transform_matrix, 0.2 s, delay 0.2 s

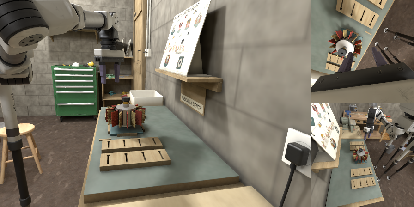R 579 26 281, 1 0 -100, -75 -66 -1, 56. Base. Camera 632 -762 377, 17 96 -24, 99 -16 3
matrix: 0.663 -0.749 0.008 0.579 -0.749 -0.663 0.002 0.026 0.004 -0.007 -1.000 0.281; gripper: 0.056
base: 0.000 0.000 0.000

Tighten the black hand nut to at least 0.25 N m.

matrix: 0.664 -0.748 0.000 0.571 -0.748 -0.664 -0.002 0.016 0.002 0.001 -1.000 0.284
